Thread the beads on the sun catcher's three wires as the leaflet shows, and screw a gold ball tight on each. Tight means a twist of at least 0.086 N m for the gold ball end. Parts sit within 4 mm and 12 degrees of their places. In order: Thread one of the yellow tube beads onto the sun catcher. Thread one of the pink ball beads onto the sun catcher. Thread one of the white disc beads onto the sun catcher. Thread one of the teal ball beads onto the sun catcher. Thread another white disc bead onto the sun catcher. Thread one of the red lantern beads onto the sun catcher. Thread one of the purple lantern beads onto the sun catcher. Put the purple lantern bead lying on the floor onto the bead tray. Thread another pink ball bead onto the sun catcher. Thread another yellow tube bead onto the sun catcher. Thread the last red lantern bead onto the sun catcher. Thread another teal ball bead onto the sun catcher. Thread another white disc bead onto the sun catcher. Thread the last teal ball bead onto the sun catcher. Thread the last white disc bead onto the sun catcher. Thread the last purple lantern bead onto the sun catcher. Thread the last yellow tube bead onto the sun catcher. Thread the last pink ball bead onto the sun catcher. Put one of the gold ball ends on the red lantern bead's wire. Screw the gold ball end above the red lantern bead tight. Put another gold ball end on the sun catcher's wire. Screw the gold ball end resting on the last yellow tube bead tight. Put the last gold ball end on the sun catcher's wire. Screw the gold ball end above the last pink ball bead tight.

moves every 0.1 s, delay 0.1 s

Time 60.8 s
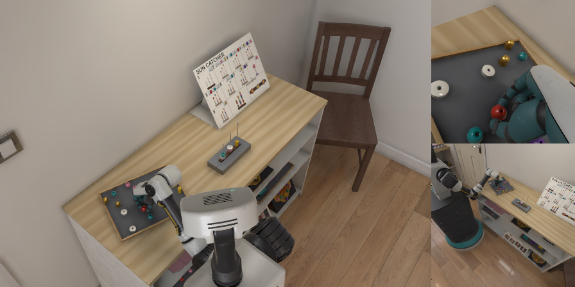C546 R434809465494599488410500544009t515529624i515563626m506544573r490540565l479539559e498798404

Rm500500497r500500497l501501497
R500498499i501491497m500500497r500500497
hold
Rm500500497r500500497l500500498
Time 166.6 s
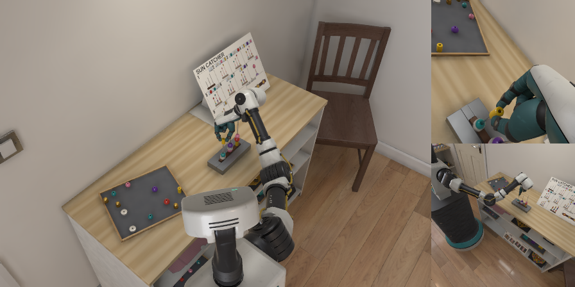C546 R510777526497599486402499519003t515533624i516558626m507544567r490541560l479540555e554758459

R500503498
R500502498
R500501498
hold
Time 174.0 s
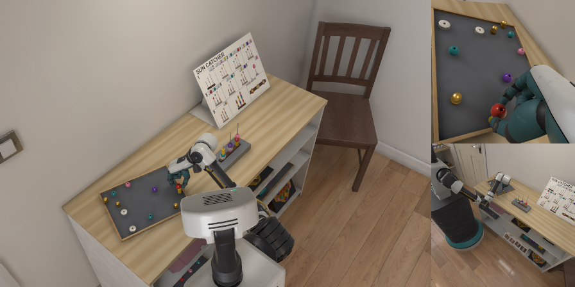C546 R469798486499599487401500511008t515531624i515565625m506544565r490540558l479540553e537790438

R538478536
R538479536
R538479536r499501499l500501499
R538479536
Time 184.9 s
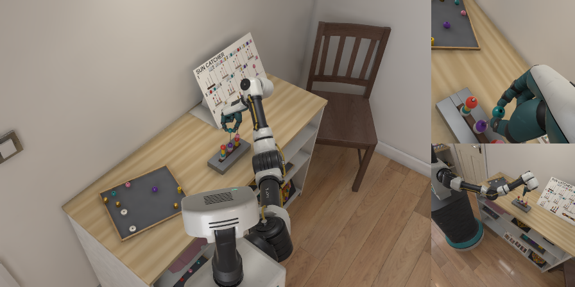C546 R518772535497599486402500520007t515532624i516562626m507545563r490543555l478542551e546748463

hold
hold
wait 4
R500499497
R500501496t502510497
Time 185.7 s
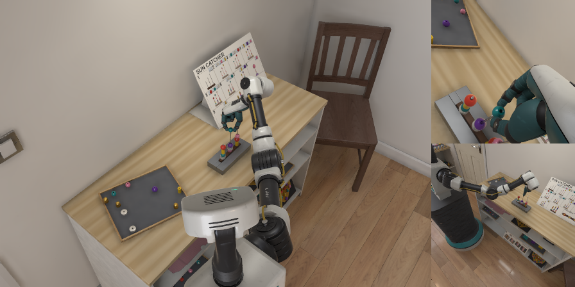C546 R518772535498599486402500520007t515532624i516562626m507545563r490543555l478542551e545747463

R500502496
R501503497
R501503497
R500503497
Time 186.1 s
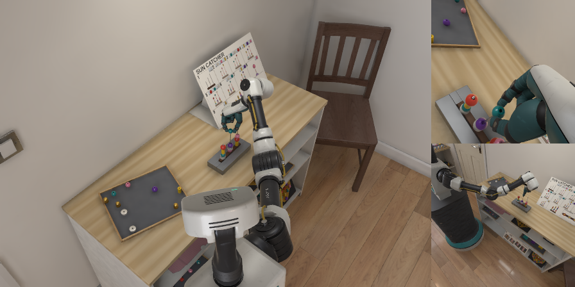C546 R518773535498599486402500520007t516532624i516562626m507545563r490543555l478542551e546748463

R500502497
hold
hold
hold
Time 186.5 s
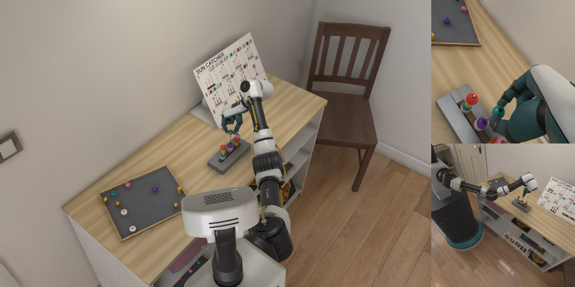C546 R518775534498599486402500520007t516532624i516562626m507545563r490543555l478542551e546749463

R500506498
R500514498
R500522498
R501523498
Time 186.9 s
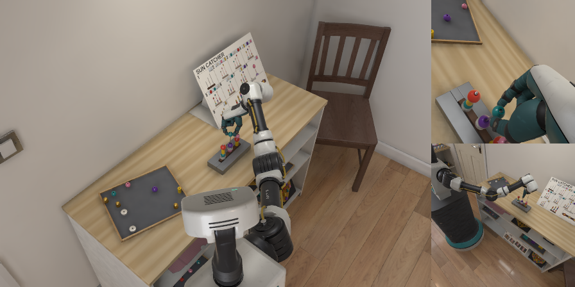C546 R518779535497599486402500520007t516532624i516562626m507545563r490543555l478542551e547750462

R501521497
R501516497t500507499i500492498
R500509498t500502499i500497499
R500504498t500499500i500501500
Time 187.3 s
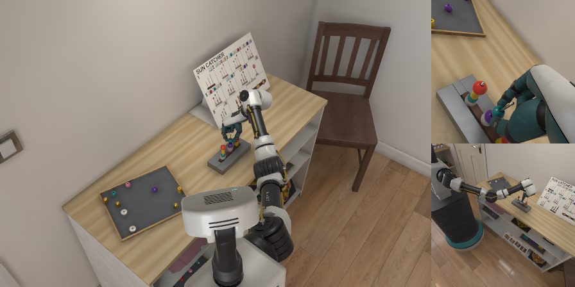C546 R518788535497599486402500520007t516532625i515562626m507545563r490543555l478542551e548754461

Rt500497500i500503500
Rt500495500i500505500
R500498497t500494500i500506500m500498503r500498504l500498503
Rt500497500i500503500m500497505l500499503
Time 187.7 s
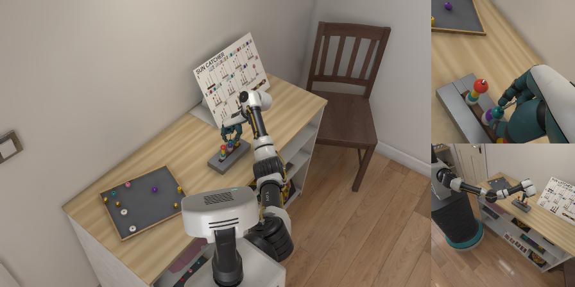C546 R518788535498599486402500520013t516528625i515566626m507545563r490543556l478542551e548754461

Rt499499500m500499509r500498507l501498506
R501492497m500500506r500500504l501499503
R501482497m500500503r500500503
R498472496t500498500i500502500m500500502r500500502l500500502
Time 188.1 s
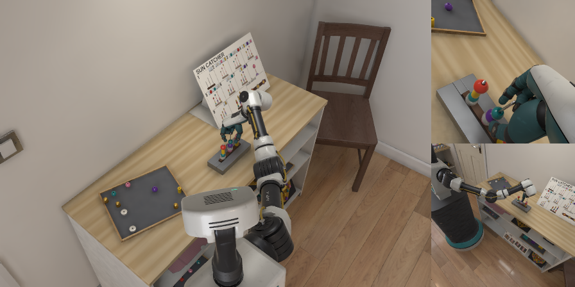C546 R518787535498599486402500520015t515525625i515568626m507543571r490541562l478540556e548754461

R493465493m500500502r500500502
R483471486t500498500r500500502
R470486475m500501502r500500502l500500502
R460502467
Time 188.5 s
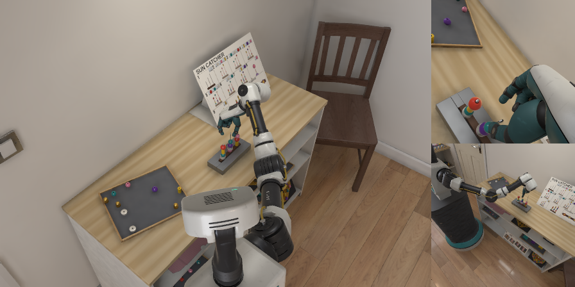C546 R514776532498599487402500520018t515524625i515570626m507543573r490541564l478540558e548752462

R456508465r500499501
R455509465499499501500r500499501l501499501
R456509466
R456510466
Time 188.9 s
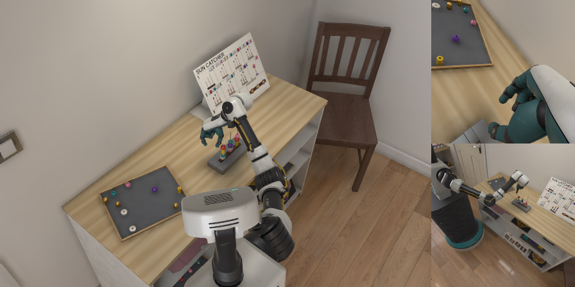C546 R496780519498599486402500519019t515523624i515570626m507543574r490540566l478539560e550764457

R457510467
R456510466
R456510466
R456510466
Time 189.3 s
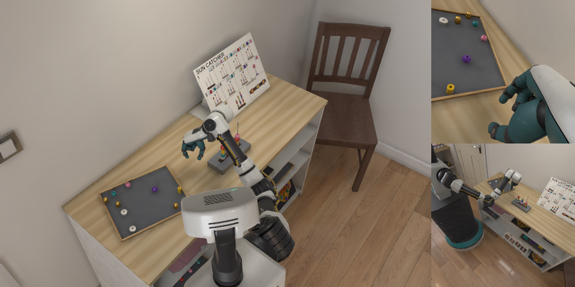C546 R478784506497599486402500519019t515523624i515570626m507543574r490540566l479539560e542774452

R457510467
R457510467
R457511467
R456511466
